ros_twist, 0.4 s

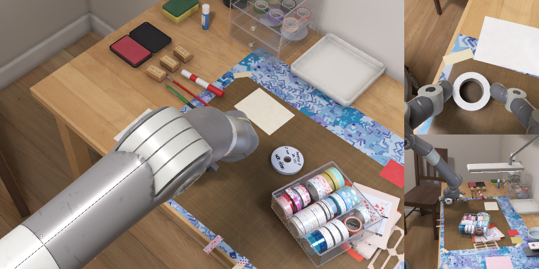R 328 554 32, -54 32 -78, 50 87 1, 48, tips 0 -37 175, 30 123 158, 0 34 179, -30 123 158. Camera 394 -210 1170, 2 59 -80, 100 -3 1

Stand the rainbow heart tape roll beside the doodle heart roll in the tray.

twist: {linear: {x: 0.045, y: -0.021, z: 0.045}, angular: {x: -0.21, y: -0.56, z: 0.09}}
gripper: {position: 0.033}
thumb: {thumb_x: 0.000, thumb_y: 0.000, thumb_z: 0.000}
index: {index_x: 0.000, index_y: 0.000, index_z: 0.000}
middle: {middle_x: 0.000, middle_y: 0.000, middle_z: 0.000}
ring: {ring_x: 0.000, ring_y: 0.000, ring_z: 0.000}
